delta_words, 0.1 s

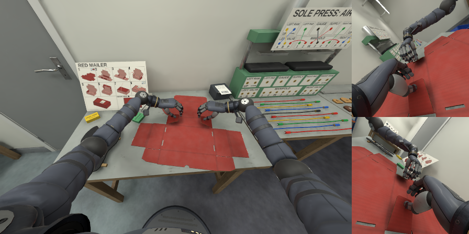R 155 490 475, -45 88 13, -85 -47 25, 22, tips 15 28 125, 21 65 125, 4 66 125, -12 66 122, -28 68 109. L 9 491 492, 47 88 3, -88 47 -6, 23, tips 15 -27 125, 21 -66 125, 4 -65 126, -12 -66 122, -28 -68 109. Base. Head 6 46. Camera 545, 0 72 70, 100 0 0

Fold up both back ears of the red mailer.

R left 13 down 22 away 1 tipaway 0 close 2t501501500i500501500m500499500r500501500l500500500 L right 12 down 22 near 2 tipaway 0 close 1t501498499m500500500r500499500l500500500 B500500500
